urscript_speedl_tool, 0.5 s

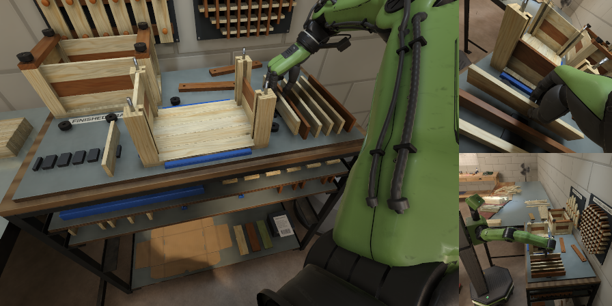R 145 353 560, 0 100 -1, -98 0 -22, 5, tips 15 37 124, 23 57 125, 6 57 125, -10 42 56. Base. Head -35 47. Camera 1272, 0 73 68, 100 0 0

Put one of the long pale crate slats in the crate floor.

speedl(in_tool([0.001, 0.001, -0.021, 0.00, 0.00, 0.00]), a=5)
rq_move(255)
set_thumb([0.000, 0.000, 0.000])
set_index([0.000, 0.000, 0.000])
set_middle([0.000, 0.000, 0.000])
set_ring([0.000, 0.000, 0.000])
set_base([0.000, 0.000, 0.000])
set_head([0.00, 0.00])
